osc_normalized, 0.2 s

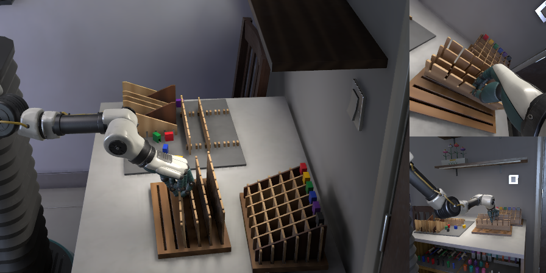R 627 -380 91, 16 1 -99, 99 -1 16, 0, tips 15 40 125, 23 54 125, 7 55 125, -10 43 56, -22 42 51. Base. Camera 638 -1688 1067, 4 85 -53, 100 -5 -1

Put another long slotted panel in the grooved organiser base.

[0.000, 0.000, -0.005, 0.000, 0.000, 0.000, 1.00, 0.000, 0.000, 0.000, 0.000, 0.000, 0.000, 0.000, 0.000, 0.000, 0.000, 0.000, 0.000, 0.000, 0.000, 0.000, 0.000, 0.000, 0.000]
